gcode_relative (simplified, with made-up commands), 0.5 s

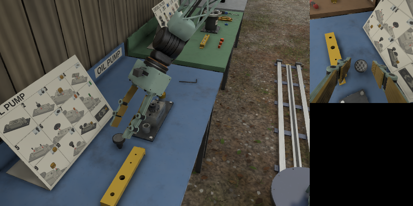R 927 461 98, 32 56 -77, 87 -50 0, 69. Camera 581 1038 700, 28 -75 -60, -94 -35 -1

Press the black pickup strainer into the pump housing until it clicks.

G91 G1 X5.0 Y7.7 Z-31.6 A0.1 B-0.4 C0.0 S68.7
